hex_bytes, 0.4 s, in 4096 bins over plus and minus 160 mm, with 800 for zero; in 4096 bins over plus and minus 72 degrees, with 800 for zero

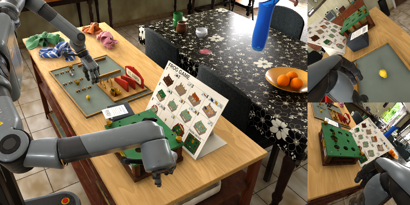R 19 742 645, 0 100 1, 28 -1 96, 34, tips 17 22 123, 26 72 125, 6 72 125, -13 41 66. L -354 887 1468, 0 100 0, -76 0 66, 33, tips 17 -22 123, 26 -71 124, 6 -72 124, -13 -40 66. Base. Camera 983, 0 58 82, 100 1 0

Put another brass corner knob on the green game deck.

800800800800800800A638008008008008008008008008008008008007FDB7789E80580066CA72800800800800800800800800800800800800800800800
